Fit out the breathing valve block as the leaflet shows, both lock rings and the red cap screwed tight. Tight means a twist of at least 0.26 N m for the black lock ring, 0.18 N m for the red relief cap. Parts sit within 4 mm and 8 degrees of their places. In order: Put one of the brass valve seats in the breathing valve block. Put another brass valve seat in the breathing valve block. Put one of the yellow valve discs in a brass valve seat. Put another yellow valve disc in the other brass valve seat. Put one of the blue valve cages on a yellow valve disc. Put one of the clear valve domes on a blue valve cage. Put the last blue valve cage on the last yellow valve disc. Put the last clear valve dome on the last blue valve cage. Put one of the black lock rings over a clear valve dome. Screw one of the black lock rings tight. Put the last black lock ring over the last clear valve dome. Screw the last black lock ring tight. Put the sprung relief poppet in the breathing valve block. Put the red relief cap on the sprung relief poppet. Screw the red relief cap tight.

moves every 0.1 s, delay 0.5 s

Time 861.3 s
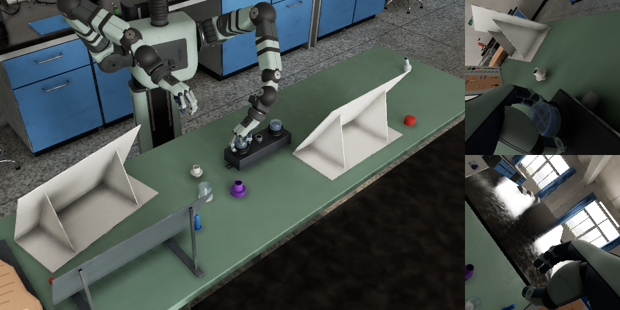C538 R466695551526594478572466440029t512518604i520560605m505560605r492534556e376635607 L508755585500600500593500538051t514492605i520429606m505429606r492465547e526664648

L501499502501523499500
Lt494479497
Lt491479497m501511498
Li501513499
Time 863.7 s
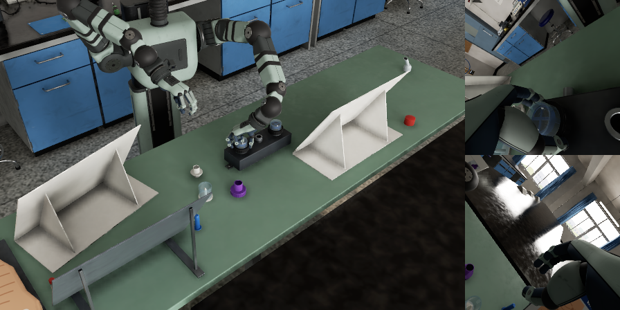C538 R466696550526594479572466440029t512518604i520560605m505560605r492534556e376635607 L508755584500600500599500488050t518491605i520429606m505429605r492464547e522673640

L500499502501496500500t499465490
L500499502501493500500
L501498501501492500500
L501498501500493500500
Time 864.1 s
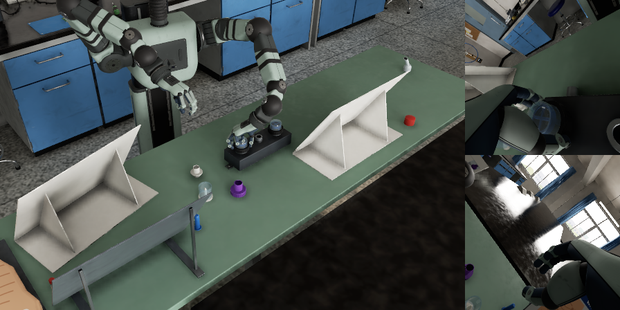C538 R466695551526594479572466440029t512518604i520560605m505560605r492534556e376635607 L508755585499600500600501497050t518491605i520429606m504429605r492464547e523671641

Lt500465491
hold
hold
Lt499482497i499510499m501510498
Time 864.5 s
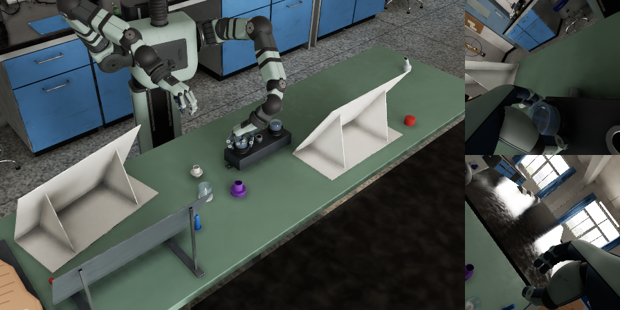C538 R466695551526594479572466440029t512518604i520560605m505560605r492534556e376635607 L508755585500600500600500504050t516491605i520429606m504429606r492464547e523670642

Lt501500500i500500501m500501500
Lt500501500i500499500m500499500
hold
Lt500501500i500499500m500499500
Lt500502500i500499500m500499500
L499496501500495500500t499505500i500495500m500495500r500501502
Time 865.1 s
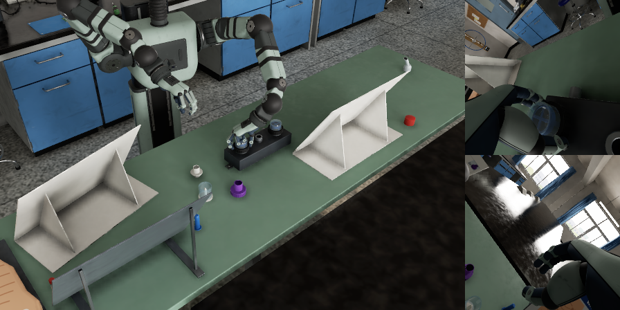C538 R466695551526594479572466440029t512518604i520560605m505560605r492534556e376635607 L508755585500600500600500509051t515492605i520428606m505428606r492464547e524669643

L499492501500488500500t498506499i500493499m500493499r500501504e505491509
L499490502500484500500t498504500i500495500m501496500r500501504e506488513
L499490502500483500500t498501500i500499500m501500500r500501505
L499493501500476500500t499495500i500504500m501504500r500501505
L499496501500466500500i500508500m500508500
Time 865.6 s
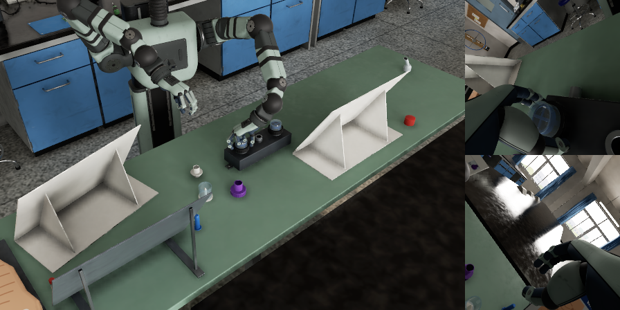C538 R466695551526594479573466440029t512518604i520560605m505560605r492534556e376635607 L508755585500600500600500510057t515494605i520425606m505425606r492464547e524669643

L500498501500460501500t500495500i500504500m500505500
L500499501500458501500t500496500i500504500m500505500
L499499501500458500500i500504500m500503500
L499499501500458500500t499500500i500499500m500501500
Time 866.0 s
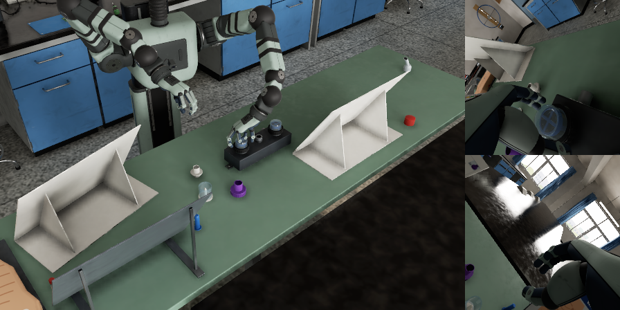C538 R466695551526594478573466440029t512518604i520560605m505560605r492534556e376635607 L508751585500600500591500541064t513498605i520421606m506421606r492466554e526661650

L499499500500458500500t500495500i500501500m500503499r500500499
L499499500500457500500t500499500m500501500r499500500
L499499500499467500500t500498500i500501500m500501500r499500500e482493490
L499499500499485500500t500502500i500502500r500500501
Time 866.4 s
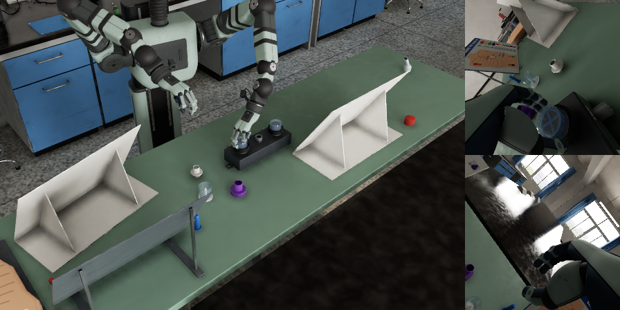C538 R466695551526594478573466440029t512518604i520560605m505560605r492534556e376635607 L508751585500600500549500587052t513492604i520427606m506428606r492466556e525654657

Lr501500500
hold
Lt500496500i500502500m500504500
Lt500492500i500505500m500507500
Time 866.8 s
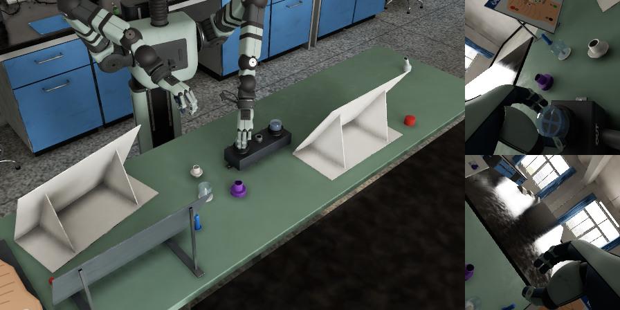C538 R466695551526594479573466440029t512518604i520560605m505560605r492534556e376635607 L508751585500600500496500600049t513490604i520428606m505430605r491466555e519649655

Lt500490500i500508500m500510500
Lt500496500i500510500m500505500
L500500501t500499500i500500499m500501500
Lt500494499i499500500m500502499r500500499
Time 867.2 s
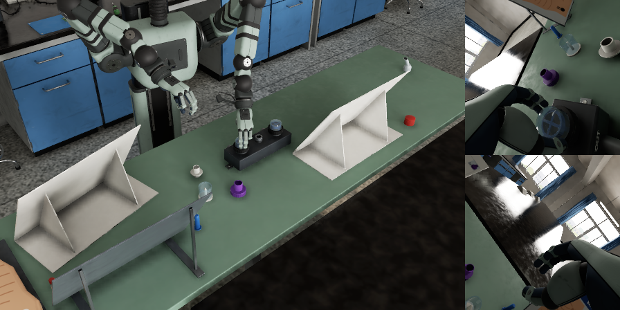C538 R466695551526594479573466440029t512518604i520560605m505560605r492534556e376635607 L508751585500600500488500599049t513491604i520429606m505430605r492466556e517648654

Lr500500497
Li500502500m500503499
Lr500500498
Lr500500498
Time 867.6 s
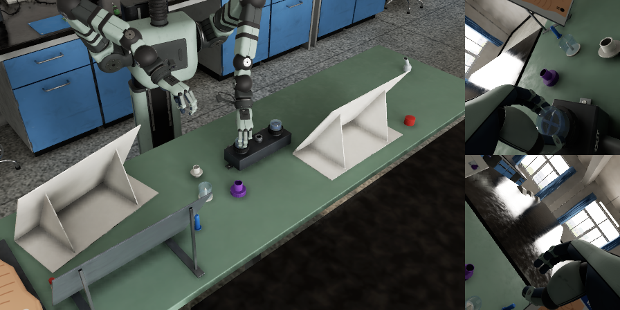C538 R466695551526594479573466440029t512518604i520560605m505560605r492534556e376635607 L508751585500600500489500599040t512488605i520436606m505436606r492466556e517648654

hold
hold
Lr499499499
hold
L499499501
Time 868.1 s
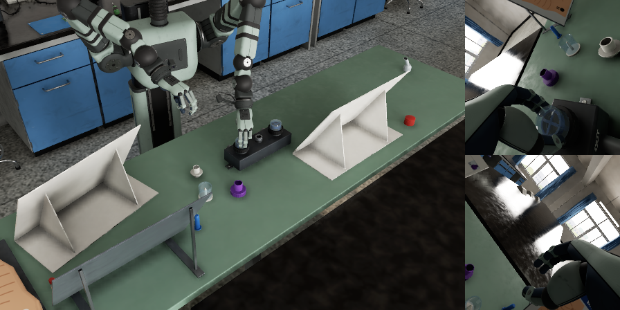C538 R466695551526594479572466440029t512518604i520560605m505560605r492534556e376635607 L508751585500600500489500599040t513487604i520435605m505435605r492466552e517648654

hold
L499500501
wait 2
L499499501500497500500
L499499501500493500500
L499500501500491500500
L499500501500491500500
L500499501500492501500
L500499501500494501500t502494499m500504499
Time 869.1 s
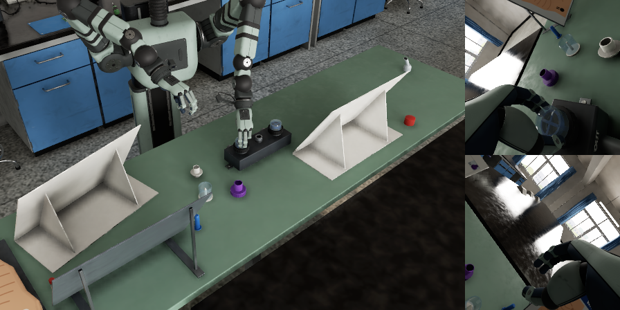C538 R466695551526594478573466440029t512518604i520560605m505560605r492534556e376635607 L508751585500600500488500599040t512487604i520435605m505435605r491465550e517648654

L500500501500497500500
hold
L499499501
hold
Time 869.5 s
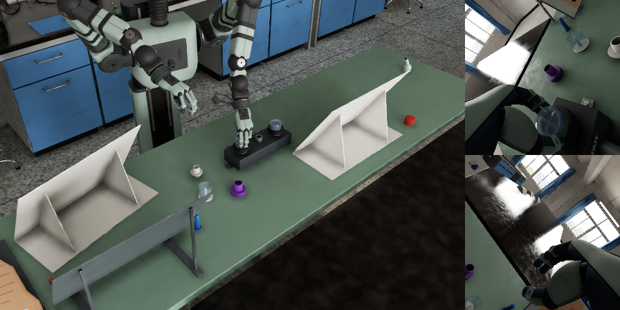C538 R466695551526594479572466440029t512518604i520560605m505560605r492534556e376635607 L508751585500600500475500597040t512487604i520435605m505435605r491465550e514648652

hold
hold
Lt502487498i499505499m500506498
Lt503478496i499510498m499511497r500500499
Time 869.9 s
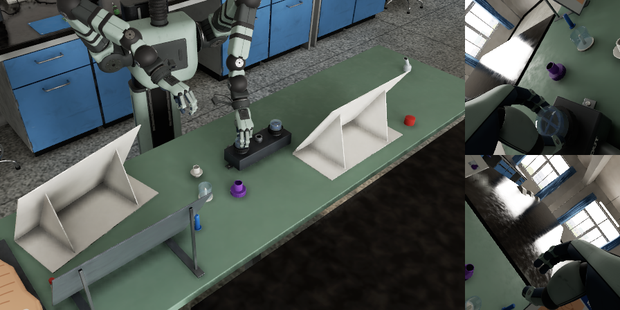C538 R466695551526594479573466440029t512518604i520560605m505560605r492534556e376635607 L508751585500600500471500596040t513487604i520435605m505436605r491465550e513647652

Lt503472493i498513498m499514496r500499498
L499498501t503475494i499511498m500513497
L500497500t503474494i499512498r500499498
L500497500t503475493
L499496501t503471491i498514497m500515495
L499496501500501500500t503467489i498515496m500516494r500500499
L499496500500506500500t504465487i498517496m499518493
L499495500499512499500
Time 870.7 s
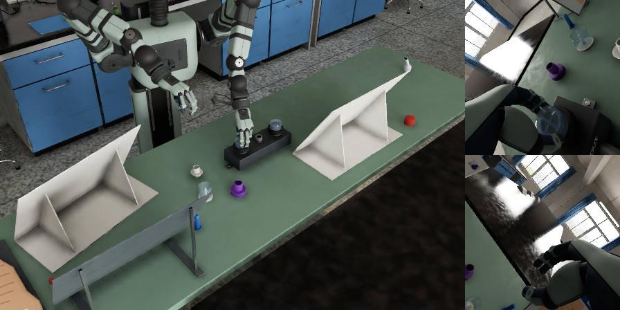C538 R466695551526594479573466440029t512518604i520560605m505560605r492534556e376635607 L508751585500600500471500596037t513485604i520436605m505436605r491464549e512647652

L499495501499521499500t503465487
L500496500499529500500
L500496500499533500500
L499495501500534500500t500465487m501517494
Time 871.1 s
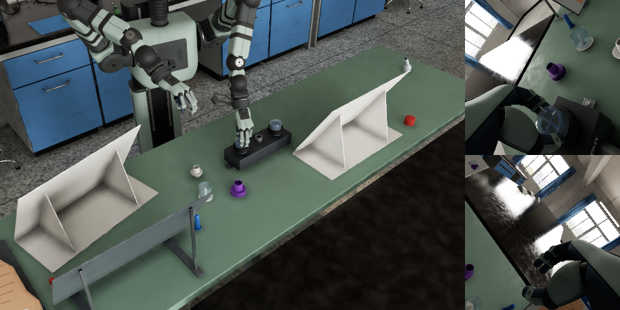C538 R466696550526594479573466440029t512518604i520560605m505560605r492534556e376635607 L508751585499600500472499596037t513485604i520436605m505436605r491464547e513647652

L499495501500534500500
L498495501499534500500t495466488i498519496
L497495502499534500500
L497495502500532500500t492466487i499519495
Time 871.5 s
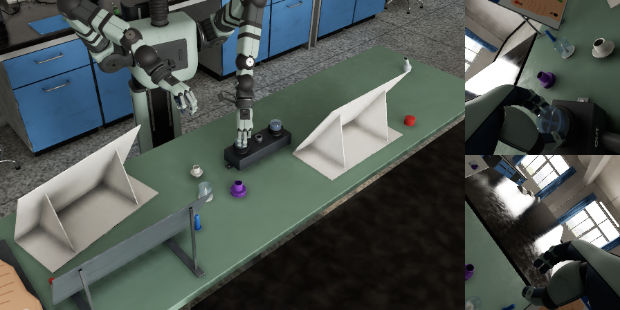C538 R466695551526594479573466440029t512518604i520560605m505560605r492534556e376635607 L508751585500600500502500600036t515485605i520436605m504437605r491464547e519649656

L498496502500524499500
L499496501499516500500
L500496500500512500500
L500496500500511500500
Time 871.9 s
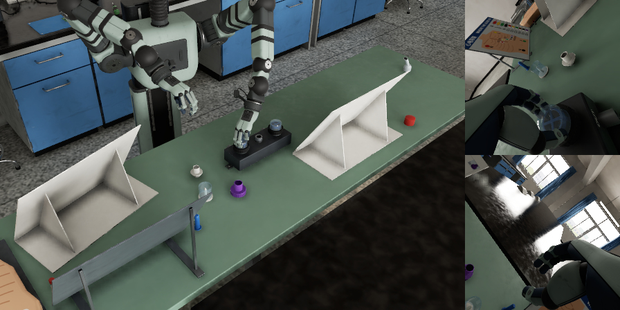C538 R467696550526594479573466440029t512518604i520560605m505560605r492534556e376635607 L509751584500600500550500586036t520485604i519435605m503438605r491464547e526654657

L500496501499511499500
L500496501499511499500
L500496500500515500500
L500496500500520500500
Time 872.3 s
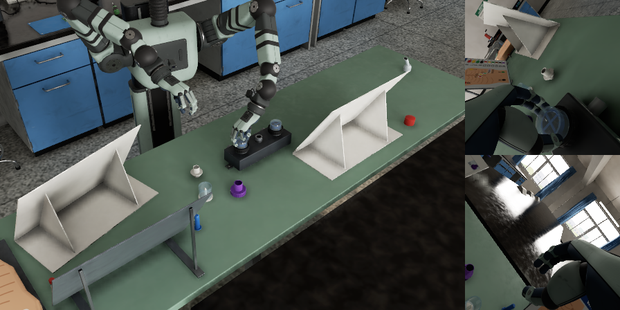C538 R466695551526594479572466440029t512518604i520560605m505560605r492534556e376635607 L508750585500600500579500562036t511485604i520436605m504436606r491464547e526658654

L500496501500522499500t503466488i498517496m500519493
L500496501500522499500
L500496501500522500500
L500496501500522500500
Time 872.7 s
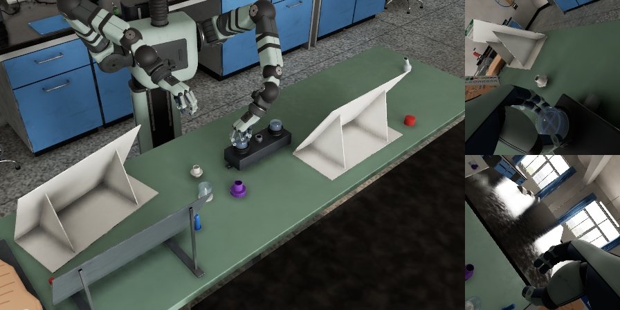C538 R466695551526594479573466440029t512518604i520560605m505560605r492534556e376635607 L508750585500600500588500547036t510485604i520436605m505436606r491464547e526660651

L500496501500523499500
L499496501500523499500
L499496502500522499500
L500496503500523500500
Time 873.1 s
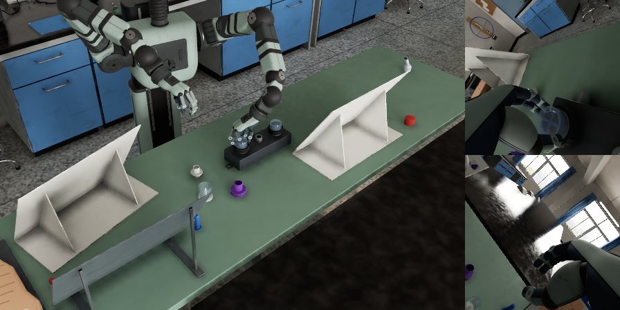C538 R466696550526594479573466440029t512518604i520560605m505560605r492534556e376635607 L508750585500600500599500516036t511485604i520436605m505436606r491464547e524665646

L500497503500523500500
L500497504500522499500t494466487
L501497504500517499500
L501497503500512500500t489466487i500519495m502517493
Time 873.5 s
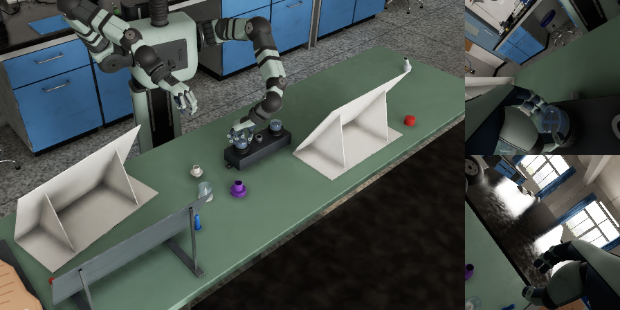C538 R466696550526594479573466440029t512518604i520560605m505560605r492534556e376635607 L508750584500600500598500481036t515485605i520436605m504437606r491464547e522671640

L500499502500498500500
Lt487467487
L500499502
Lt487466487i499518496
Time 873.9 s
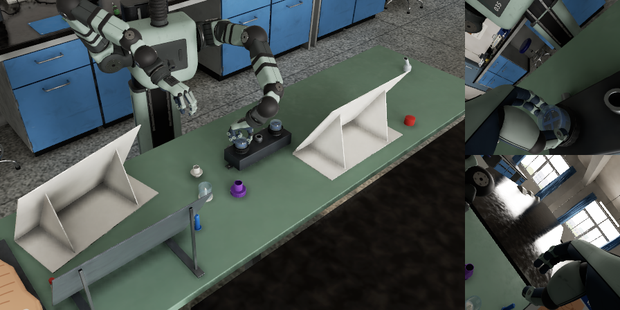C538 R466696550526594479572466440029t512518604i520560605m505560605r492534556e375635607 L508750584500600500587500451036t521484605i518435605m503438606r491464547e518677636

hold
Lt492472491i499513497m501514495
L499501501500500500500t496491499i499504500m501505499
L499502502500499500500t501500500i499500500m500500501
